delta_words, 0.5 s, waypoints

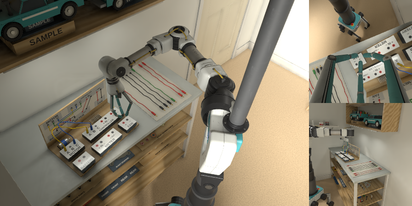R -112 1132 961, 20 96 -19, -97 23 12, 20, tips 0 -16 200, 14 8 199, -15 9 200. Base. Camera 2107, 3 73 68, 100 -4 0

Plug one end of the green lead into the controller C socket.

R right 154 down 22 away 142 tipnear 4 cw 18 tipright 16 close 1t500500499i500500500m500500500 B500500500
